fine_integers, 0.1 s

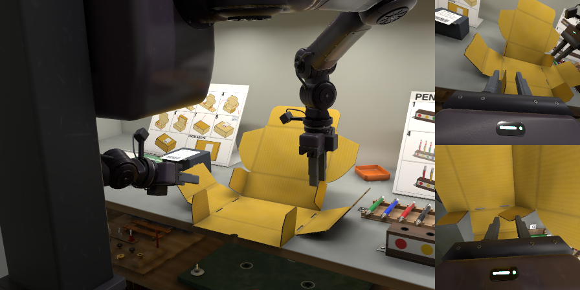R 538 -123 899, 2 0 -100, 100 0 2, 34. L 344 128 914, 92 -13 -38, -3 -97 24, 36. Base. Camera -454 -544 1264, 79 57 -25, 58 -82 -5
53818,-12329,89932,22105,22143,166,3425,34368,12798,91400,24360,1539,16043,3604,0,0,0

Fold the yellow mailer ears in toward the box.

53521,-12395,89386,22173,22206,-19,3400,31821,12796,87886,24310,2019,16376,3603,11,23,2
